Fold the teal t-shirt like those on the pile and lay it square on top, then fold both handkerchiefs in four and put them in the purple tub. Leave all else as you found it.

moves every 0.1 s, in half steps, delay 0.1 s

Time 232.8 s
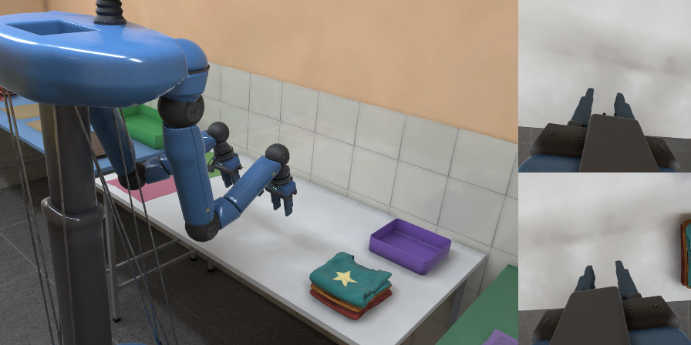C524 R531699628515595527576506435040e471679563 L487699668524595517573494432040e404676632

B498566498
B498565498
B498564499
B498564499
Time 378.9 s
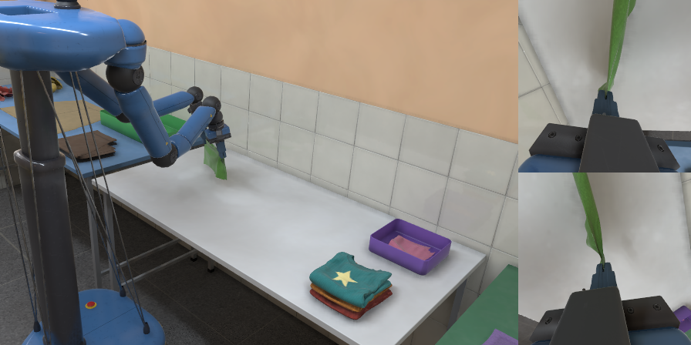C524 R473700741521597509589477538002e424672670 L450705794522597508410523463002e373656741

R512502441499516496500 L538498458502514496500
R511502444500516494500 L539498460503516494500
R510502445500516494500 L539500460503516494500
R508502447500516494500 L536500459502514496500
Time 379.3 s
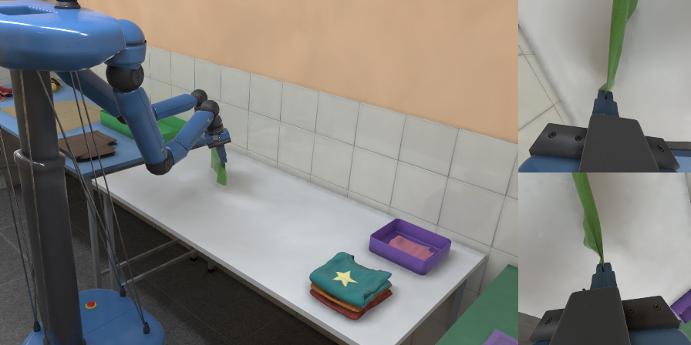C524 R475701728526596507592473527002e422676661 L458705784527596506407527474002e376656737

R511502447500516494500 L536498459502514496500
R511502450499514496500 L539498460503514494500
R510500451499514496500 L539498460503512494500
R510500451500514494500 L539500460502512496500
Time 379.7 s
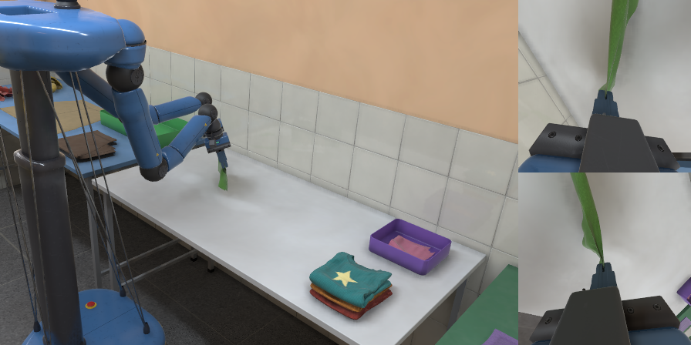C524 R477701718530595506594470517002e419679654 L465705776530595504406530483002e379655734

R509500454500514494500 L536500462502512496500
R508500464500512497500 L531498469502510496500
R506500473499508499500 L522498480500508497500
R504500486 L510498491501504499500
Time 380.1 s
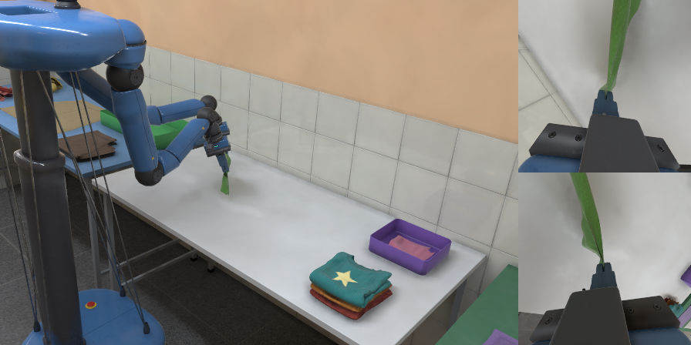C524 R479701707534594503594466507002e416680648 L474705766534594502406534493002e382654731

L503500500
hold
hold
hold
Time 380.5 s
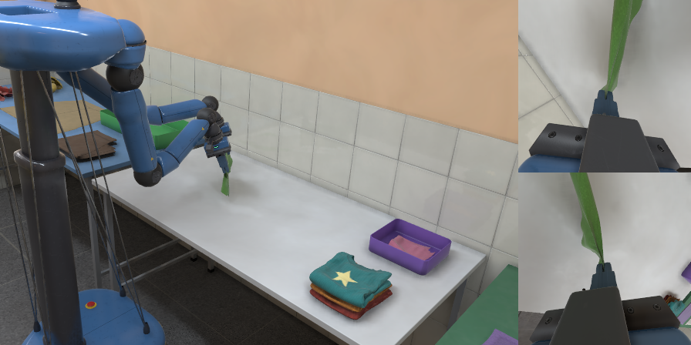C524 R480701706534594502594466506002e415681648 L476705764534594502406535495002e383653730

hold
hold
hold
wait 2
R492508500500502497500 L494506505500502497500
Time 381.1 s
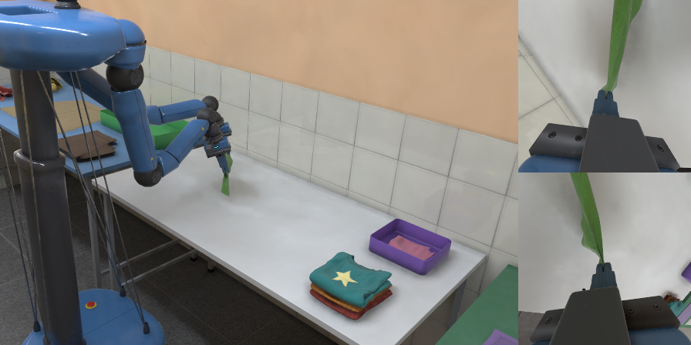C524 R480701706534594502594466506002e415681648 L476705764534594502406535495002e383653730

R483516499499504496500 L490514507
R472524501500506494500 L484520506502504496500
R463530501499508493500 L480524507502506493500
R460532501500506492500 L475528509500506492500
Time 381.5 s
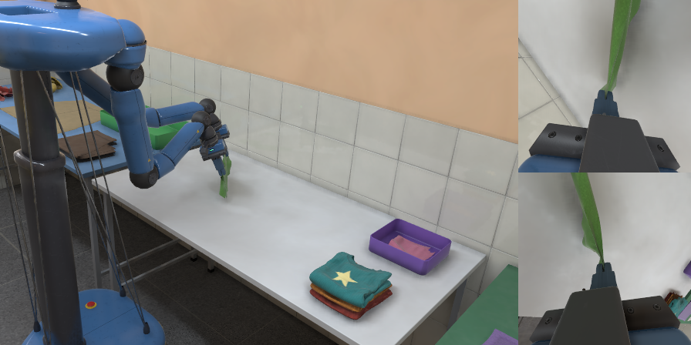C524 R475705706538593501593462502002e412681645 L474709764537593501407537498002e380656730

R459532502499504490500 L473528509499504490500
R457532501499504490500 L470528508501504489500
R459532499499504490500 L468528507501502489500
R459532499499502490500 L467526505501502489500
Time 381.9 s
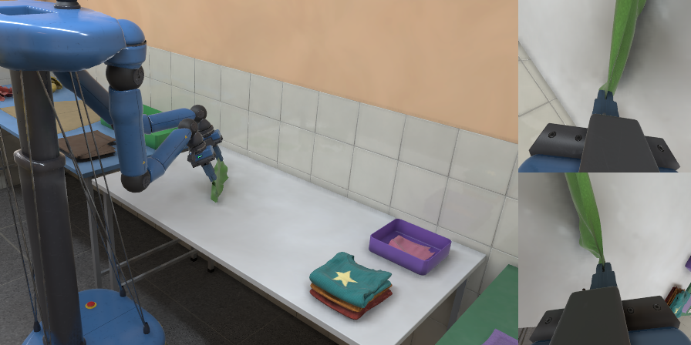C524 R466712706545590500590455499002e407682638 L468715765544590499410544502002e372663729

R459534499499502490500 L464526505501502489500
R459534499499502487500 L464526505501500489500
R459532499499500487500 L463526507502498487500
R457532501498500489500 L463526507501498486500
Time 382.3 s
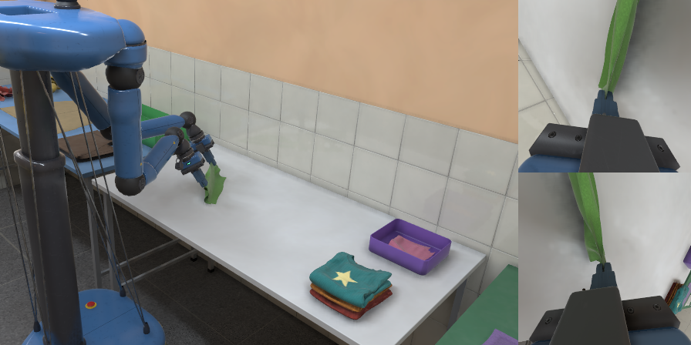C524 R458719706553585499585447497002e404682632 L460721765552586498414552502002e362670726

R457532501498500489500 L463526507501500486500
R457532501499500487500 L463526507501500486500
R459532499499500487500 L462524505499498487500
R457532501498500489500 L460522506501498489500
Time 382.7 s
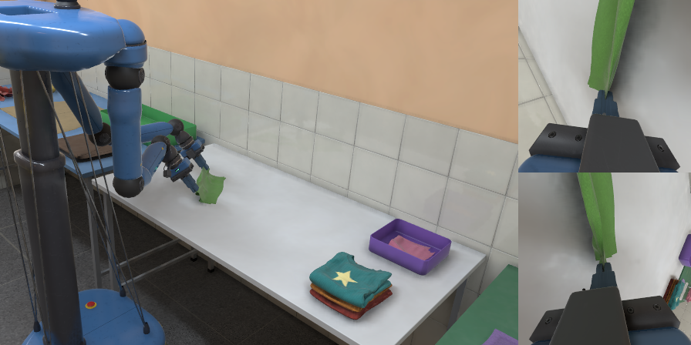C524 R449725707561580499580439497002e404682628 L452727765560580498420560502002e352675722

R457532501498500489500 L462522505501500489500
R462526499498500491500 L467520505501500489500
R467522500499500493500 L471516504500498492500
R476518500499500496500 L478512506500498494500
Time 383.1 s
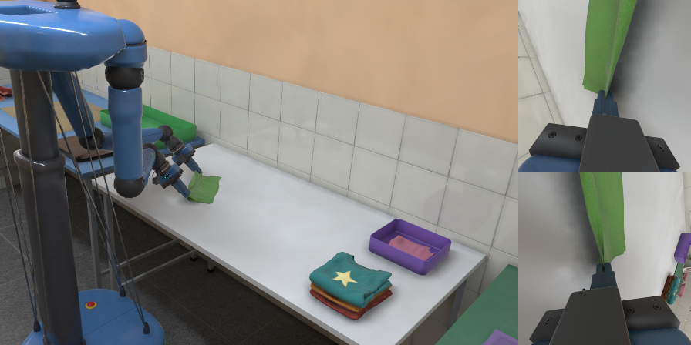C524 R440731707567574499574433498002e405682628 L444731765566575498425566502002e343678719

R483514499497500497500 L486508505
R490508498499500499500 L493504504500500497500
hold
hold
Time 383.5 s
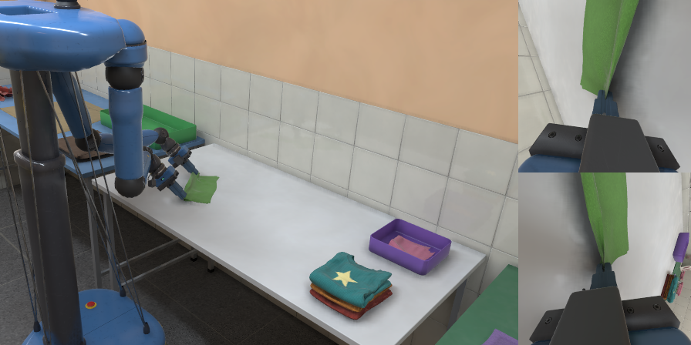C524 R437733707568573499573431498002e405682629 L442733766568573498427568502002e340679717

hold
R487502498497500500514 L491498505501498499514
R477500499497502500520 L481496506501498499520
R475498499 L476496506501498501500
R473498497497500503522 L474496504500498503522
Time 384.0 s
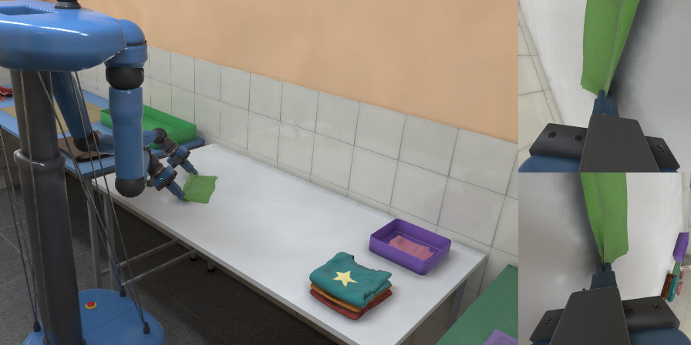C524 R435733707569573498573431498002e405682629 L440732766569573498427569502002e338680716

R474496502500500506500 L473496503500500506500
R477494502501500507504 L474494502501500507506
R483492502499500511500 L480490502501500510500
R487488501499500514503 L484488501501500513503
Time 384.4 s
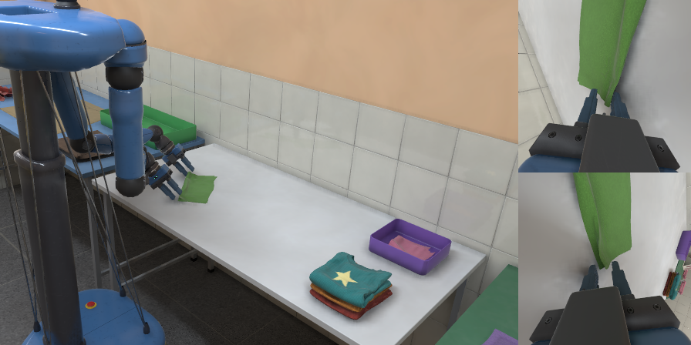C524 R430732707566575498575434498028e405682629 L434731766566575499425566502028e335681714

R493482501501500516500 L493482501499500514500
R497478500501500516500 L496480498499500517500
R500476500499500514500 L497476500501500516500
R500478500501500513503 L499476501501500513503
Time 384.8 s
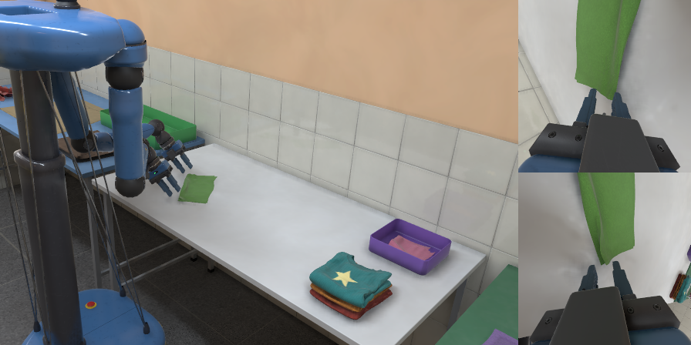C524 R428728707557582498582443498031e405682629 L432728766557582499418557502031e337680715

R501482501501500510500 L497482500499500511500
R503486500498500507500 L499486499500500508500
L500492500
R500498500501500501500
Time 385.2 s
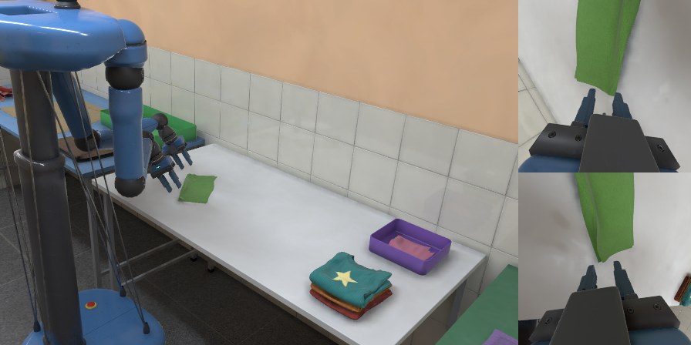C524 R428724707550586498586450498034e405682629 L431724766550586499414550502034e340680717

hold
hold
R505496509500494503503 L491496505498494504500
R513494521500486506505 L482494510497488508504
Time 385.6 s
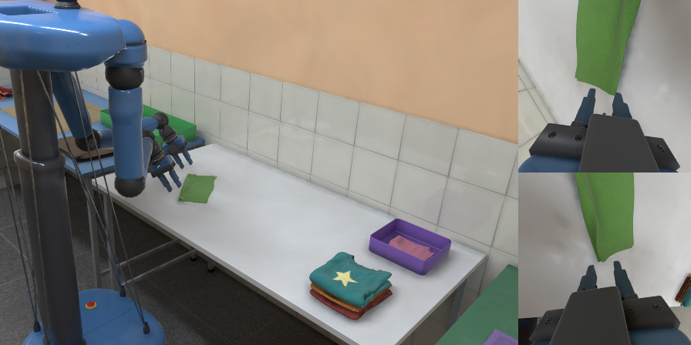C524 R428724707550587498587450498034e405682629 L431723767550587499413550502034e340679717

R518492532499478511500 L474494516495480510500
R522492539498474515507 L465494518495474512507
R523492544498472515500 L462492518495474515500
R520492544499470517503 L464492517493474517510
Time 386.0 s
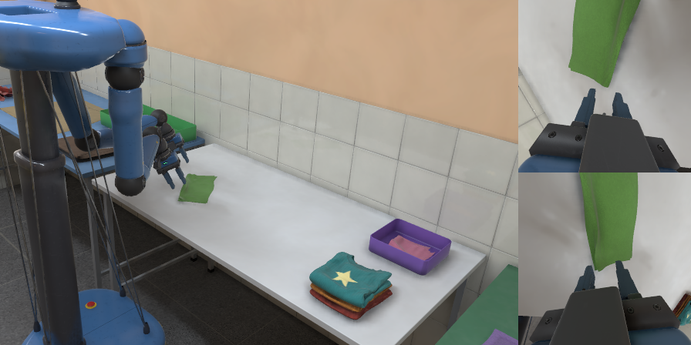C524 R432722712544590504589456509041e404682632 L427722769544590502411544490034e339680717

R518494543499470517500 L467494514492472515500
R516494542501470516503 L470496511492472515503
R515494540501470516500 L471496507493472517500
R514496539498470515500 L474496504493472517500
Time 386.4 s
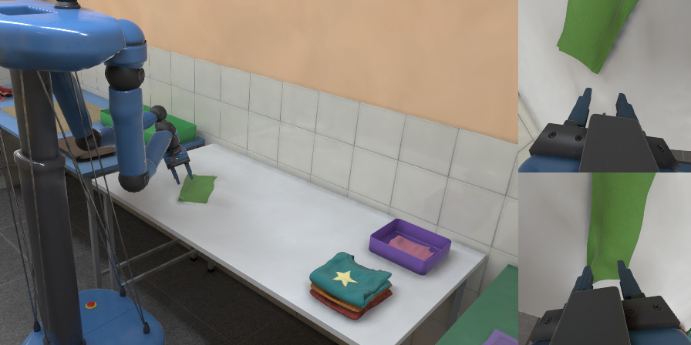C524 R436721723528595512590470533047e406682639 L418721773531595505411531467047e340679718

R512498537496470514500 L479498500494472514500
R511500536497470511504 L483500496494470511503
R508500539497468508500 L483500493493470507500
R506500540495468507500 L483500491493468504500
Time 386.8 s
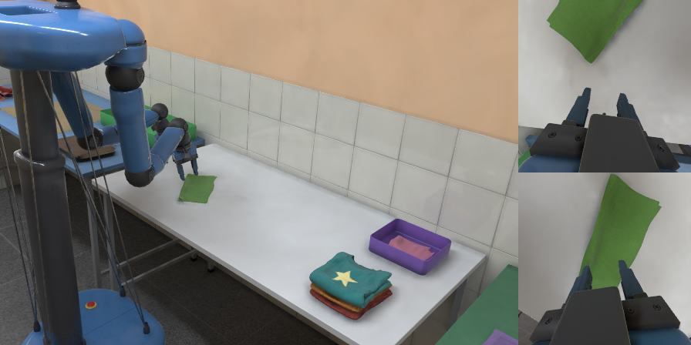C524 R439721732515598515582480553051e409681648 L413721773520598506418520446050e341679719

R502502541494468505500 L482502489494468505500
R499502544494466505500 L484504488494468505503
R496502544494466505500 L484504488493468504500
R495502542494468505504 L482504486493468504500
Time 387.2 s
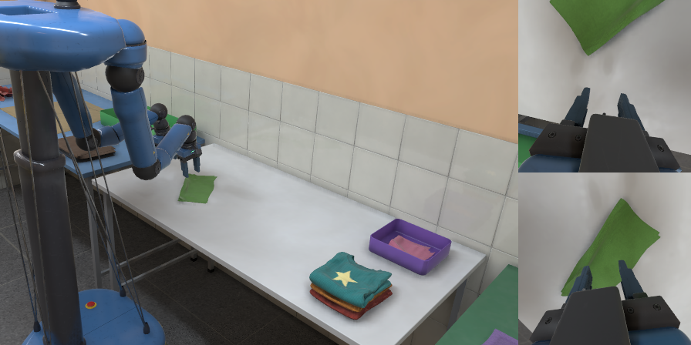C524 R440721741506599513566486573051e412678659 L409721771515599506434514427053e340679718

R492504542494468505500 L484504485493468504500
R491504541494468505505 L487504485494468505503
R488504538494468505500 L486506488494468505500
R485506535497468506500 L489506488493468504500
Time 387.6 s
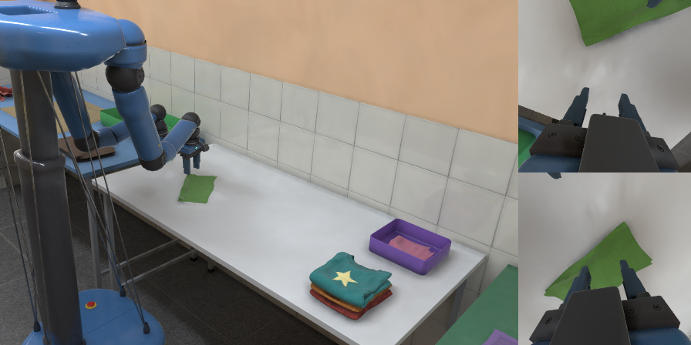C524 R439722749500600509549492587056e416674670 L406722768511599504451509413056e339680716

R487506530496466504500 L492506488493466504500
R487508528496466501500 L496508487494466503500
R484510528496468501500 L501512486496466501500
R483512523496468501500 L505514485496468501500
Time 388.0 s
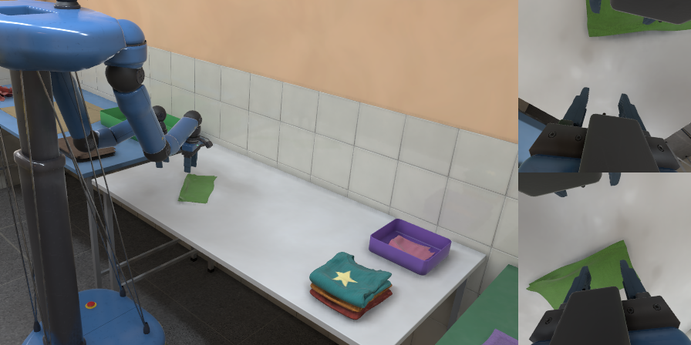C524 R436724758495600504522497597056e417669679 L404724765507600501478503403056e338680716

R486510518499474501500 L505512488497474500500
R489508512500482500500 L505508490499482499500
R494504505500490500500 L503504494
L501500499500498500500
